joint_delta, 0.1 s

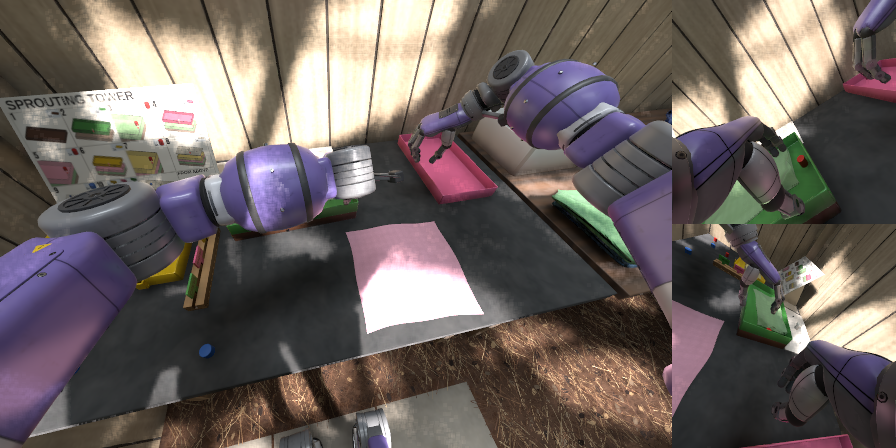R joints 101 48 -63 48 106 -76 -72, 622 -356 127, 5 -2 -100, 44 90 1, 22, tips 15 28 124, 21 66 125, 4 65 125, -13 66 122. L joints 101 5 -88 89 21 -82 88, 581 -119 107, 26 -6 -96, -97 -1 -26, 70, tips 15 -4 125, 21 -89 125, 4 -89 125, -12 -91 122. Torso joints 407. Base. Camera 169 -16 482, 61 -13 -78, -21 -98 0

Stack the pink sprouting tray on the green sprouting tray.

R505467499474498489440501t500500500i500500500m500500500r500500500 L514495504533550449495480t500488500i500512500m500512500r500511500
